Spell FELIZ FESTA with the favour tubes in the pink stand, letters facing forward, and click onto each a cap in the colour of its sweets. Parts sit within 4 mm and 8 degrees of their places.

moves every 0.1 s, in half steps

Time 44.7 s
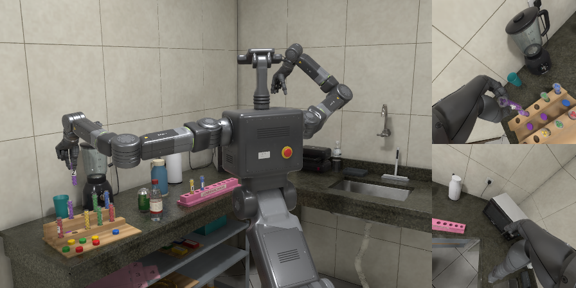C512 R585542765500600500460500592096t515488623i521606624m504606625r487607622l472604602e651546726 L357606645500600500563500423013t516467625i524438625m506439625r490458556l478459551e428576578

L609494588500490500500
L609498588501490497500e499502503
L611498589501492497500
L609498590502492499500
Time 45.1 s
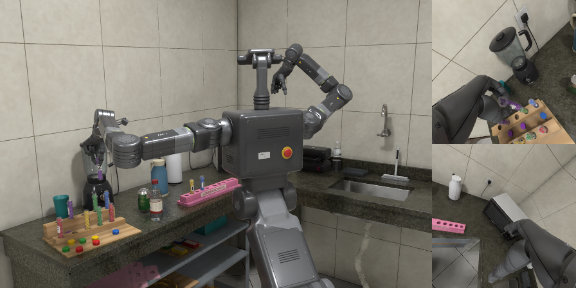C512 R585542765500600500460500592096t515488623i521606624m504606625r487607622l472604602e651546726 L378605663500600500568500427013t516467625i524438625m506439625r490458556l478459551e429576577

L609500588500490500500
L609498590499490498500
L609498588499490498500
L608498586499490498500
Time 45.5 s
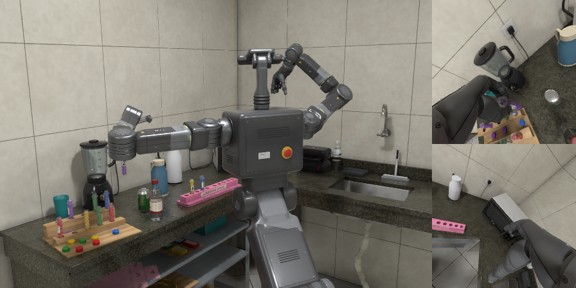C512 R585542765500600500460500592096t515488623i521606624m504606625r487607622l472604602e650546726 L403605682500600500574500432013t516467625i524438625m506439625r490458556l478459551e423572586

L608498586502490499500
L610498587502490499500
L610498587499490498500e470462624
L608498586499490498500e478458638
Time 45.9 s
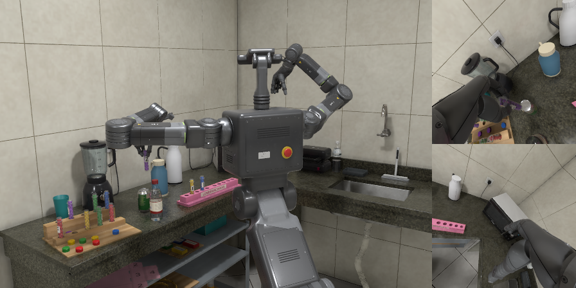C512 R585542765500600500460500592096t515488623i521606624m504606625r487607622l472604602e651546726 L422605697500600500578500437013t516467625i524438625m506439625r490458556l478459551e415566607

L606498587500488500500e491454648
L608500586500490500500e505454651
L610498585502490499500e521458655
L609496583502490499500e535466652
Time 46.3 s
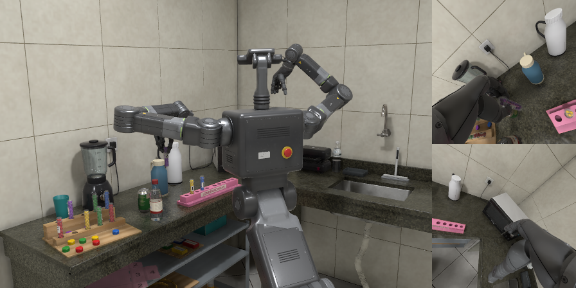C512 R585542765500600500460500592096t515488623i521606624m504606625r487607622l472604602e651546726 L446605717500600500582500443013t516467625i524438625m506439625r490458556l478459551e416557637

L610498585499490498500e551476654
L610498585499490498500e566480648
L610498585502490499500e577484637
L609500583502490499500e587486625
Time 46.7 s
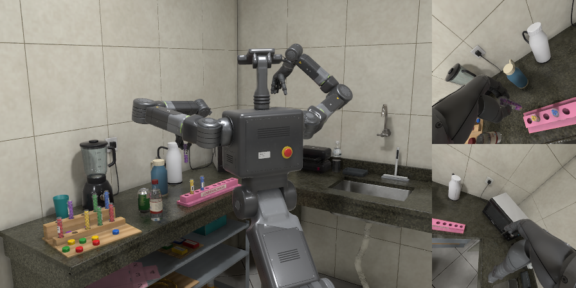C512 R585542765500600500460500592096t515488623i521606624m504606625r487607622l472604602e651546726 L468605734500600500586500450013t516467625i524438625m506439625r490458556l478459551e428553667

L606512580500492500500e596490615
L598534573500492500500e594506600
L580566560502492499500e583534583
L558600543e562556563
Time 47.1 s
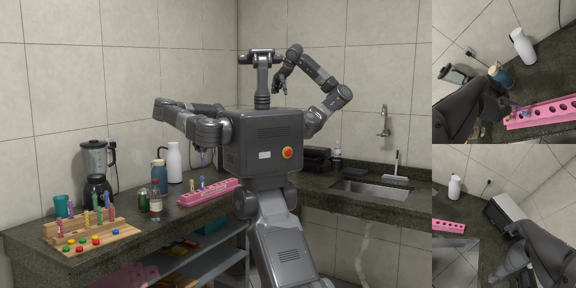C512 R586542766500600500460500592096t515488623i521606624m504606625r487607622l472604602e651546726 L487615749500600499589500455013t516467625i524438625m506439625r490458556l478459551e446554687

L535616527502498499500e540564540
L518614512e528566527
L508598503e520554518
L504568500502500499500e513540510
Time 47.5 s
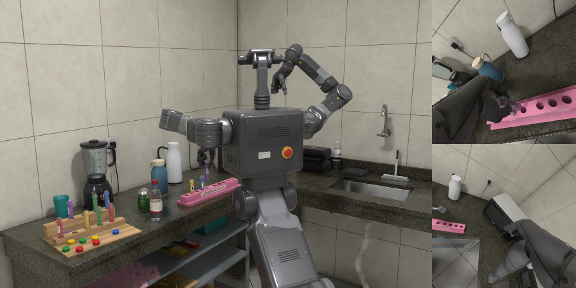C512 R585542765500600500460500592096t515488623i521606624m504606625r487607622l472604602e650546727 L491636752500600500590500456013t516467625i524438625m506439625r490458556l478459551e453567693

L501540497e506524504
L499518496
hold
hold
hold
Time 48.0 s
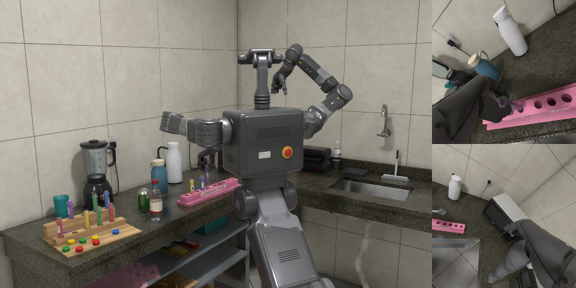C512 R585542765500600500460500592096t515488623i521606624m504606625r487607622l472604602e651546726 L491640752500600500590500456013t516467625i524438625m506439625r490458556l478459551e453570694

Lt500488496m500508496r499499500
hold
L499498496
L498498494
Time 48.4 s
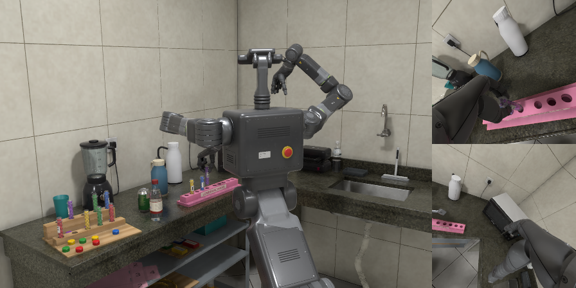C512 R585542765500600500460500592096t515488623i521606624m504606625r487607622l472604602e651546726 L491640752500600500590500456013t515468624i523439625m507440625r489457556l478459551e453570694

hold
L498496494
hold
hold
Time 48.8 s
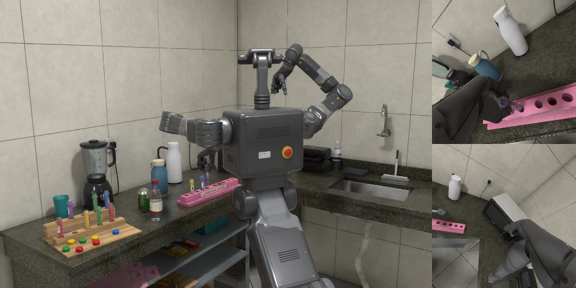C512 R585542765500600500460500592096t515488623i521606624m504606625r487607622l472604602e650546726 L491640751500600500590500456013t515468624i523439625m507440625r489457556l478459551e453570694

L499512498500502500500
L501528497501506502500
L501538497
L499536498
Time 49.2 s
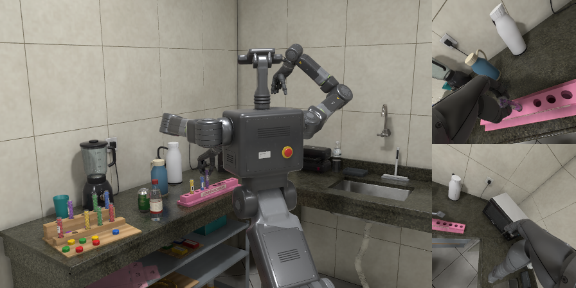C512 R585542765500600500460500592096t515488623i521606624m504606625r487607622l472604602e650546726 L491645751500600500588500453013t515468624i523439625m507440625r489457556l478459551e453572694

L499536496
L499530498
L499518498
L499506498500502500500
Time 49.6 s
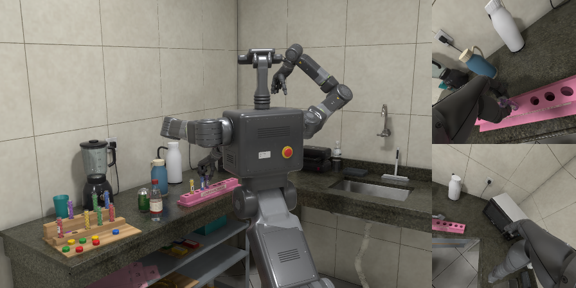C512 R585542765500600500460500592096t515488623i521606624m504606625r487607622l472604602e650546726 L491651751500600500588500453013t515468624i523439625m507440625r489457556l478459551e454576694

hold
hold
Lt500490497i499504499m500505498
L499500498t500497499i500501499m500502499
Lt500501500i500499500m500499500
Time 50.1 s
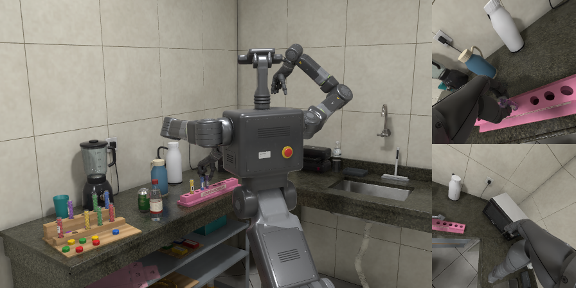C512 R585542765500600500460500592096t515488623i521606624m504606625r487607622l472604602e650546726 L491651751500600500588500453014t515468624i523438625m507439625r489457556l478459551e454576694

L499502496t500501500i500499500m500499500
L499500496t500502500i500498500m500498500
L499496496t500502500i500497500m500498500
L499478498t500506500i500494500m500494500r500501501l500501501
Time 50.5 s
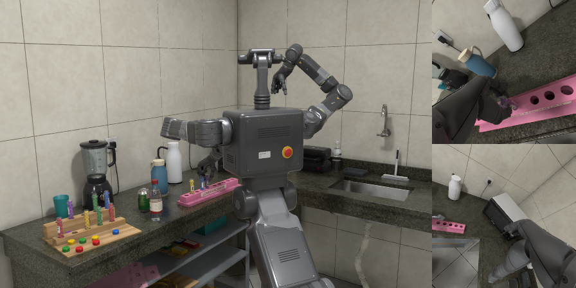C512 R585542765500600500460500592096t515488623i521606624m504606625r487607622l472604602e650546726 L491651751500600500588500453020t515471625i524435625m507437625r489457556l478459551e454577694

L497458499t500507500i500493501m500492501r500500503l501502503e496472500
L494436496r500502506l500501504e490458496
L487426488499498498500m500496500r500501503e480454489
L461430468499492498500r501503504l501501505e458458471
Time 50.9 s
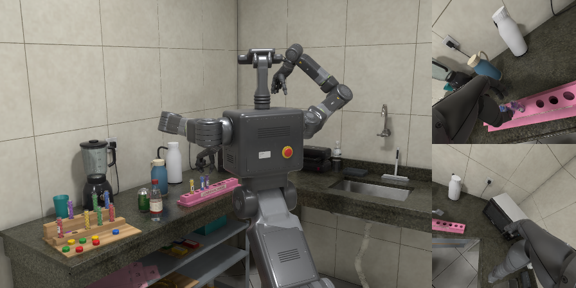C512 R585542765500600500460500592096t515488623i521606624m504606625r487607622l472604602e650546726 L489639750500600500589500453033t515477625i524429626m507429625r490459561l478460555e451570693

L431444446500486500500r501502504l501501504e438466454
L407458430500482500500l501501504e425472437
L395470421500482500500r500500502e417478421
L391480417500482500500l500500501e419486412
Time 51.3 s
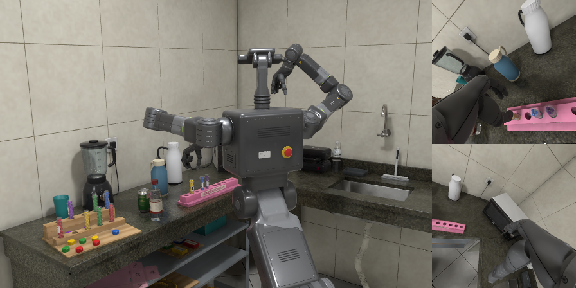C512 R585542765500600500460500592096t515488623i521606624m504606625r487607622l472604602e651546726 L470632736500600500593500464033t515477625i524429626m507429625r491461565l479461559e437564681

L391486417500480500500r499499501e426490407
L394488418500480500500e436490405
L394494418498480501500
L391492417498480501500
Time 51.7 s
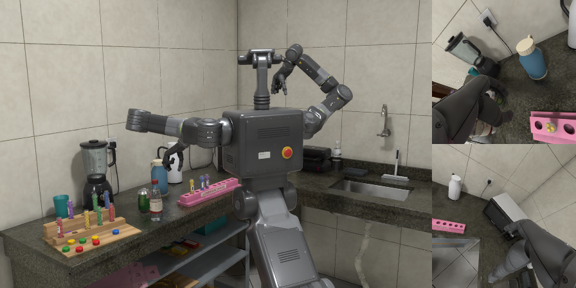C512 R585542765500600500460500592096t515488623i521606624m504606625r487607622l472604602e651546726 L449630720500600500597500477033t515477625i524429626m507429625r490460566l478461560e423562661

L391494417498480501500
L391498417500480500500e463506381
L391498417500480500500e473506379
L392498418500480500500e484510384
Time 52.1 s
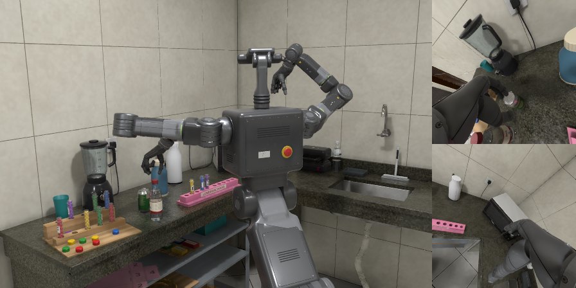C512 R585542765500600500460500592096t515488623i521606624m504606625r487607622l472604602e651546726 L427629703501600500600499491033t515477625i524429626m507429625r490460566l478461560e415563637

L391500417498480501500e492514385
L392500418498480501500e500516392
L393500420501480502500e507516398
L393502420501480502500
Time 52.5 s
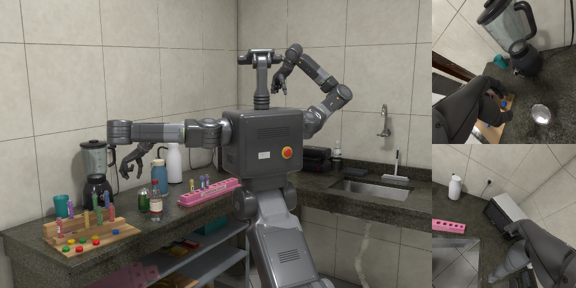C512 R585542765500600500460500592096t515488623i521606624m504606625r487607622l472604602e651546726 L405630687500600500600500505033t515477625i524429626m507429625r490460566l478461560e414567614

L392504418500480500500
L392504418498480501500
L393506420498482501500
L402508427501482502500
